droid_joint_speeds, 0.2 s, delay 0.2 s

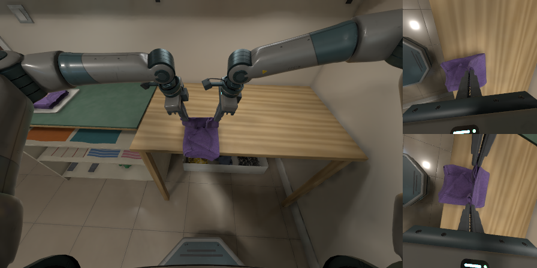R joints 112 28 -115 112 -92 59 -7, 613 -67 143, 26 16 -95, 96 0 26, 3. L joints 96 32 -94 112 81 -76 -9, 613 70 144, 26 -15 -95, 97 0 26, 3. Torso joints 649. Base. Head 0 48. Camera 136 0 573, 67 0 -75, 0 -100 0

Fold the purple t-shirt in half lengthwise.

[-0.09, 0.00, -0.08, 0.45, -0.81, 0.10, 0.71, 0.98, -0.11, 0.04, -0.11, 0.43, -0.61, -0.05, 0.46, 0.98, 0.000, 0.000, 0.000, 0.00, 0.00, 0.00]
